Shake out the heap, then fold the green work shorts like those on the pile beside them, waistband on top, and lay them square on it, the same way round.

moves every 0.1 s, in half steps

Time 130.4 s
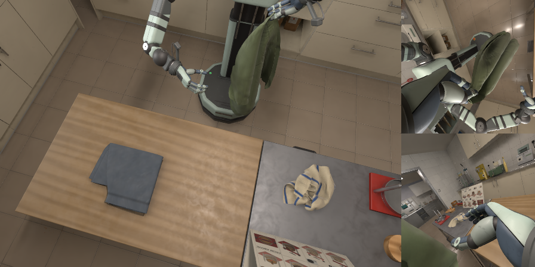C568 R514707392598521504504500400056t512505605i517574606m503573605r489574602e476667470 L565644411420559506452441435000t518463604i519454607m504468602r490462602e624611458

R504520512500502504500 L517548506500522500500
R506520513 L516548508500524500500
R504518512499500502500 L516548508501524498500
R504520512499500502500 L516548508499522497500
R503520511501500503500 L515550507498524499500
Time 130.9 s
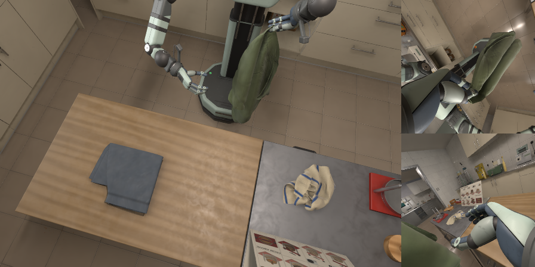C568 R515713394597523503503500400056t512505605i517574606m503573605r489574602e476668470 L569658412423560523438441448000t518463604i519454607m504468602r490462602e626613455

R504520512 L514550508500524500500
R504520512501500503500 L514548508501524498500
R504520512 L515546507498524499500
R504520512498500503500 L515546507498524499500
R504520512 L513542506500522500500
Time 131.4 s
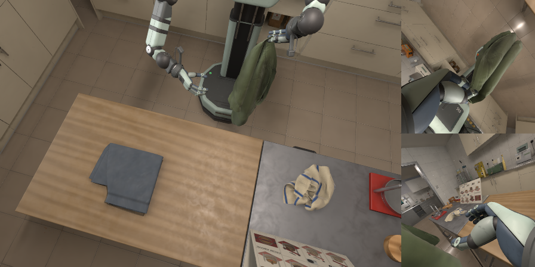C568 R515719396597526503503500400056t512505605i517574606m503573605r489574602e476670469 L573672414431560541427442463000t518463604i519454607m504468602r490462602e623615453

R504518512499500502500 L510534506500522500500
R504518512501500503500 L510524503498524499500
R504520512 L505516503498524499500
R503520511501500503500 L502506504500524500500
R503520511 L502500501500524500500
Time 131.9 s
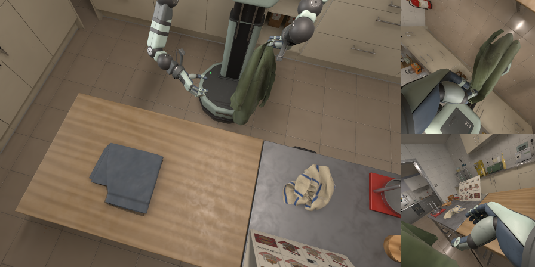C568 R515725399596527503503500400056t512505605i517574606m503573605r489574602e477672469 L574678414442560555421442481000t518463604i519454607m504468602r490462602e617617452

R504520512499500502500 L502498501498524499500
R505520510498500503500 L502498501498524499500
R504520512 L500498500498524499500
R504518512501500503500 L500498500500522500500
R504520512 L501498503500522500500
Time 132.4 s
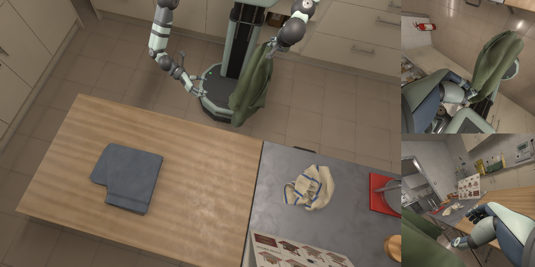C568 R516732401596530503503500400056t512505605i517574606m503573605r489574602e477675469 L574678414456561566418442499000t518463604i519454607m504468602r490462602e609618452

R505520510501502503500 L501498503498524499500
R505518510 L501498503498524499500
R504518512499500502500 L501498503500524500500
R504520512498500503500 L502496501500524500500
R505520510 L502498501498524499500
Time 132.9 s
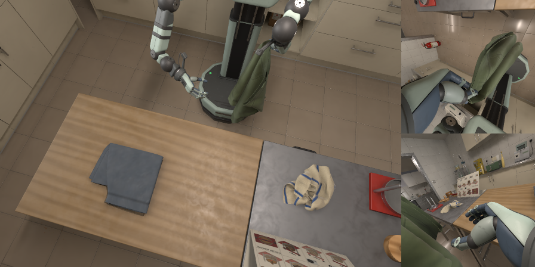C568 R516738403595532502502499400056t512505605i517574606m503573605r489574602e477678469 L574678414473562574420443518000t518463604i519454607m504468602r490462602e603620453

R505520510501500503500 L501498503498524499500e484514495
R504520512 L501498503500522500500
R504520512501500503500 L502498501500522500500
R505518510 L501498503500524500500
R505518510501500503500e496516507 L501498503498522499500
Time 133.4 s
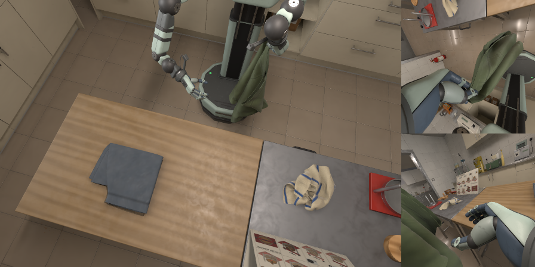C568 R517744405594533502502500400056t512505605i517574606m503573605r489574602e478681469 L574678414491562578425444536000t518463604i519454607m504468602r490462602e599621454

R504510509 L501496503498514499500
R501502505499500502500
hold
hold
hold
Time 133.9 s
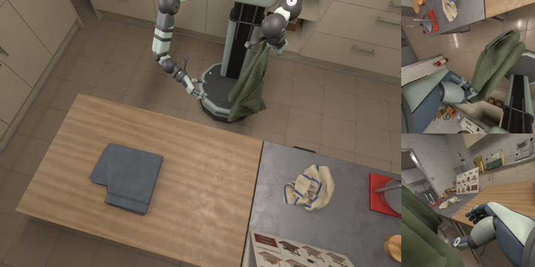C568 R517745406594534502502500400056t512505605i517574606m503573605r489574602e477682470 L574678414494562578427444539000t518463604i519454607m504468602r490462602e597621455

hold
R502496501
L501498503499500502500
hold
hold
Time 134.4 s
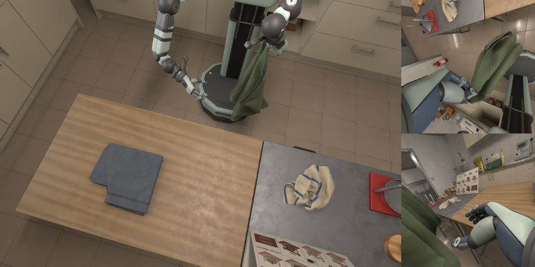C568 R517745406594534502502500400056t512505605i517574606m503573605r489574602e477682470 L574678414494562578427444539000t518463604i519454607m504468602r490462602e598621455

hold
hold
hold
hold
hold
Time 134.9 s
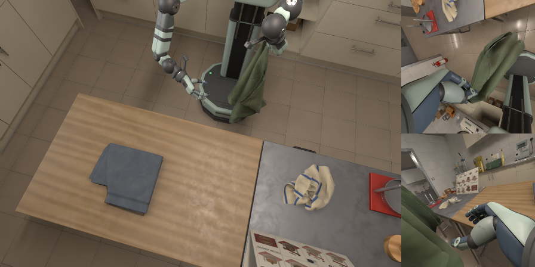C568 R517745406594534502502500400056t512505605i517574606m503573605r489574602e477682470 L574678414494562578427444539000t518463604i519454607m504468602r490462602e598621455

hold
hold
hold
hold
hold
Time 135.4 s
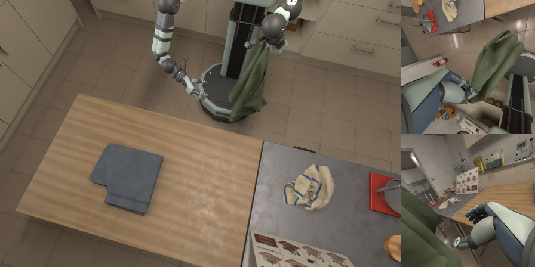C568 R517745406594534502502500400056t512505605i517574606m503573605r489574602e477682470 L574678414494562578427444539000t518463604i519454607m504468602r490462602e598621455

hold
hold
hold
hold
hold
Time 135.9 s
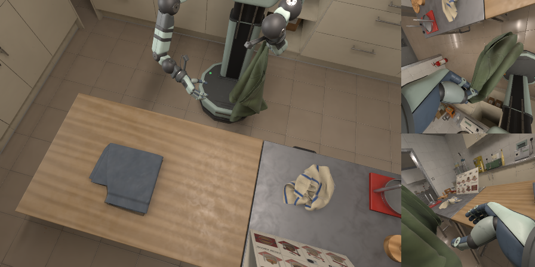C568 R517745406594534502502500400056t512505605i517574606m503573605r489574602e477682470 L574678414494562578427444539000t518463604i519454607m504468602r490462602e598621455

hold
hold
hold
hold
hold
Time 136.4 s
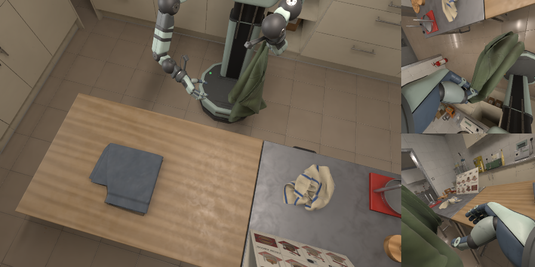C568 R517745406594534502502500400056t512505605i517574606m503573605r489574602e477682470 L574678414494562578427444539000t518463604i519454607m504468602r490462602e598621455

hold
hold
hold
hold
hold
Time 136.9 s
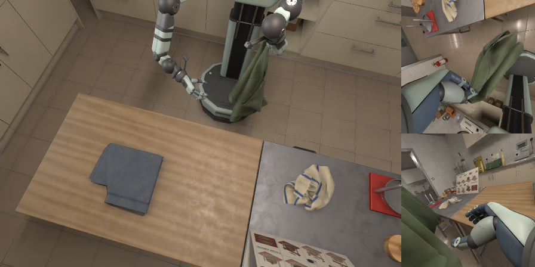C568 R517745406594534502502500400056t512505605i517574606m503573605r489574602e477682470 L574678414494562578427444539000t518463604i519454607m504468602r490462602e598621455

hold
hold
hold
hold
hold
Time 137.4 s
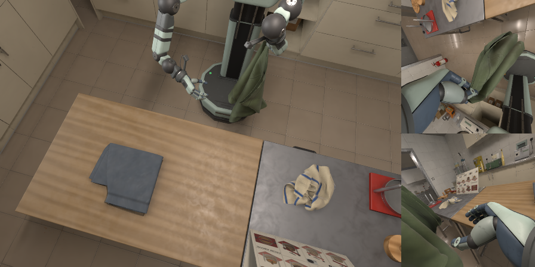C568 R517745406594534502502500400056t512505605i517574606m503573605r489574602e477682470 L574678414494562578427444539000t518463604i519454607m504468602r490462602e598621455

hold
hold
hold
hold
hold
